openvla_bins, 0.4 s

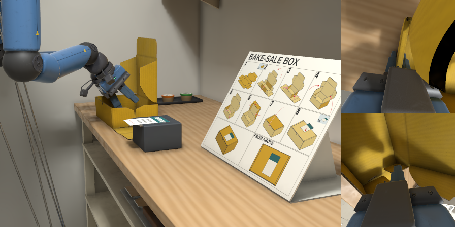R -125 -51 1478, 66 64 39, 66 -74 11, 0. L -203 -18 1682, 43 81 39, 39 22 -90, 15. Base. Camera 1196, -1 -98 -20

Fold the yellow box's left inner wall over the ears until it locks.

126 126 127 128 128 128 0 128 128 128 128 128 128 32 128 128 128
